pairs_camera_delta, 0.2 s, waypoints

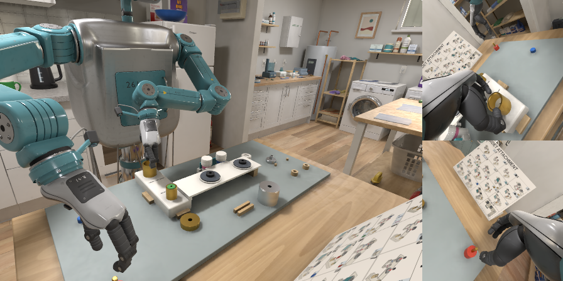R -160 174 363, -3 92 38, 87 22 -45, 43, tips 15 18 124, 24 76 126, 7 76 125. L -188 74 710, -6 92 38, -43 -37 83, 24, tips 16 -20 107, 17 -73 107, 6 -44 70. Base. Camera 436, 5 -92 -39

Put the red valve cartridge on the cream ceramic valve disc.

R: position x=+0 y=+0 z=+0 thumb thumb_x=+0 thumb_y=+0 thumb_z=+0 index index_x=+0 index_y=+0 index_z=+0 middle middle_x=+0 middle_y=+0 middle_z=+0 | L: position x=+0 y=-1 z=+0 grip=-1 thumb thumb_x=+0 thumb_y=+0 thumb_z=+0 index index_x=+0 index_y=-1 index_z=+0 middle middle_x=+0 middle_y=+0 middle_z=+4 | base forward=+0 left=+0 turn_left=+0.0
